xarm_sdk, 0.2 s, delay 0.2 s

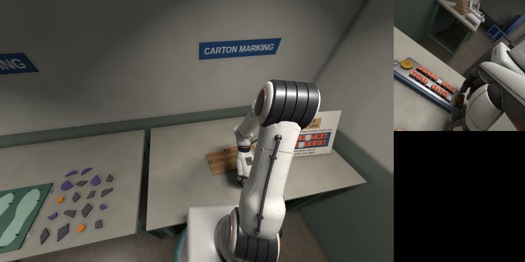R 349 -147 45, -3 -1 -100, -99 -15 3, 27, tips 24 33 155, 23 100 156, 9 62 105, -14 57 94, -30 55 84. Base. Camera 20 152 826, 67 -3 -74, -5 -100 0
arm.set_servo_cartesian([348.7, -147.0, 45.2, 178.4, -0.1, -81.3])
arm.set_gripper_position(166)
arm.move_thumb(23.7, 32.9, 155.0)
arm.move_index(23.4, 99.7, 156.2)
arm.move_middle(9.1, 61.9, 105.4)
arm.move_ring(-13.8, 56.9, 94.0)
arm.move_little(-30.0, 55.3, 84.3)
base.move(0.0, 0.0, 0.0)

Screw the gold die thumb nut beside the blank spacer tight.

arm.set_servo_cartesian([331.3, -142.1, 37.4, 178.4, 0.1, -60.8])
arm.set_gripper_position(122)
arm.move_thumb(23.7, 38.2, 154.9)
arm.move_index(23.8, 96.7, 155.5)
arm.move_middle(9.1, 61.9, 105.1)
arm.move_ring(-14.8, 56.8, 92.8)
arm.move_little(-30.0, 55.3, 85.3)
base.move(0.1, 0.0, 0.0)
